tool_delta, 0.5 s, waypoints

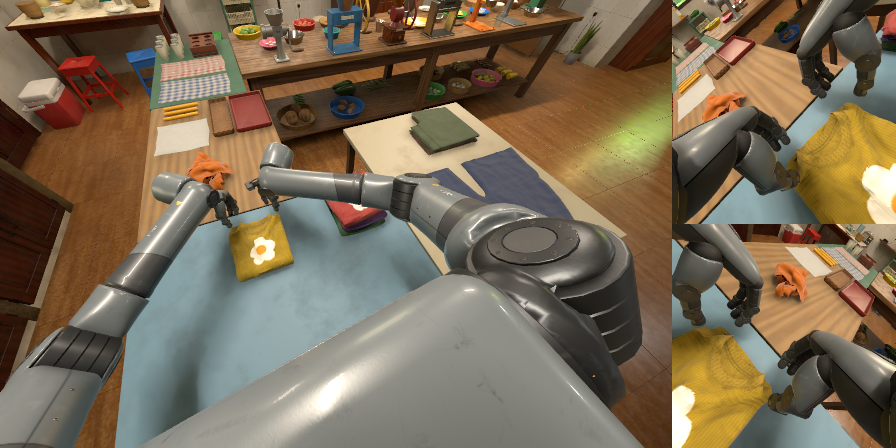R -219 601 482, 5 97 -23, -62 21 76, 40, tips 17 19 124, 26 75 125, 6 75 125, -15 75 121. L -346 603 424, 12 97 -20, 8 -21 -97, 40, tips 17 -19 124, 26 -75 125, 6 -75 125, -15 -75 121. Base. Camera 684, 0 83 55, 100 0 0

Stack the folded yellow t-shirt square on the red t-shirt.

R545509503501499492501t500500500i500500500m500500500r500500500 L462526501501502492501t500500500i500500500m500500500r500500500 B502500457
